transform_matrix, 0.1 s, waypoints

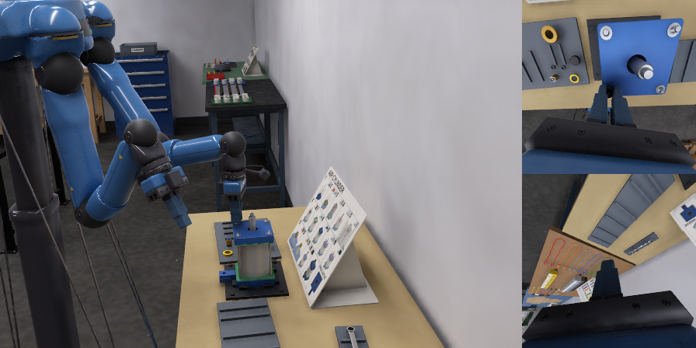R 383 -469 332, 40 -33 -86, 64 77 0, 0. L 504 -127 192, 0 0 -100, -20 -98 0, 12. Base. Camera 504 -1656 843, 5 95 -32, 100 -6 -3
right matrix: -0.659 0.640 0.395 0.383 0.551 0.768 -0.326 -0.469 -0.512 0.003 -0.859 0.332; gripper: 0.000
left matrix: 0.979 -0.202 0.000 0.504 -0.202 -0.979 0.002 -0.127 -0.001 -0.002 -1.000 0.192; gripper: 0.012
base: 0.000 0.000 0.000

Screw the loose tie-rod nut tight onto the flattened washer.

right matrix: -0.663 0.636 0.395 0.383 0.546 0.772 -0.326 -0.469 -0.512 0.000 -0.859 0.333
left matrix: 0.959 -0.282 0.000 0.504 -0.282 -0.959 0.002 -0.127 -0.001 -0.002 -1.000 0.192; gripper: 0.019
base: 0.000 0.000 0.001
